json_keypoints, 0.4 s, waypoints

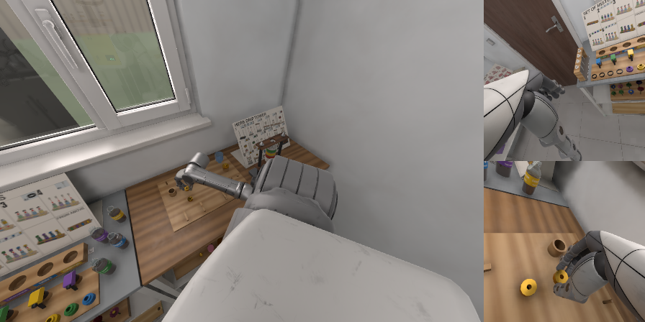R 575 -438 56, 0 0 -100, 99 16 0, 20, tips 15 30 134, 26 66 136, 7 66 135, -11 45 62. L 452 511 372, 0 0 -100, -100 0 0, 104, tips 9 10 133, 25 -112 135, 6 -113 135, -11 -113 131. Base. Head -66 44. Camera 87 -74 774, 29 -66 -70, -91 -40 0
{"right": {"points": [575.5, -437.4, 176.2, 555.7, -441.0, 56.3, 594.9, -434.6, 56.2], "thumb": [15.1, 30.0, 134.5], "index": [25.8, 66.3, 135.6], "middle": [6.6, 65.6, 134.9], "ring": [-10.6, 44.7, 62.4]}, "left": {"points": [451.6, 510.9, 491.7, 389.8, 511.2, 371.7, 513.5, 511.1, 371.8], "thumb": [8.8, 10.0, 133.1], "index": [24.9, -112.4, 134.9], "middle": [6.5, -112.6, 135.3], "ring": [-11.3, -113.3, 131.3]}, "base": [0.0, 0.0, 0.000], "head": [-1.155, 0.769]}

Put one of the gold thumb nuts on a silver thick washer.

{"right": {"points": [501.9, -461.7, 224.6, 490.0, -465.4, 104.6, 513.4, -458.2, 104.6], "thumb": [15.2, 40.5, 131.5], "index": [24.7, 59.3, 133.6], "middle": [6.6, 62.2, 133.9], "ring": [-10.6, 45.9, 60.6]}, "left": {"points": [450.9, 510.4, 492.2, 389.1, 510.7, 372.1, 512.8, 510.5, 372.2]}, "base": [0.0, 0.2, 0.000]}
